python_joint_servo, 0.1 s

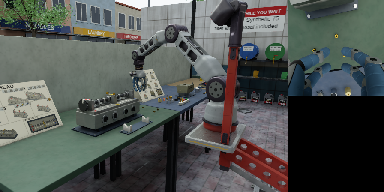R joints 18 44 72 -4 64 -7, 930 -227 167, -2 -7 -100, 99 -15 -1, 21, tips 19 -18 146, 18 18 147, -18 19 146, -18 -18 147. Torso joints 391. Base. Camera 57 1088 441, 53 -83 -20, -84 -54 2
arm.servo_j([0.314, 0.769, 1.260, -0.077, 1.109, -0.128])
arm.gripper.move(0.021)
arm.move_thumb(0.019, -0.018, 0.146)
arm.move_index(0.018, 0.018, 0.147)
arm.move_middle(-0.018, 0.019, 0.146)
arm.move_ring(-0.018, -0.018, 0.147)
torso.move(0.391)
base.move(0.000, 0.000, 0.000)

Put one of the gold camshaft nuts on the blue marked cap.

arm.servo_j([0.322, 0.840, 1.303, -0.082, 0.995, -0.143])
arm.move_thumb(0.018, -0.019, 0.146)
arm.move_middle(-0.018, 0.018, 0.146)
arm.move_ring(-0.018, -0.019, 0.147)
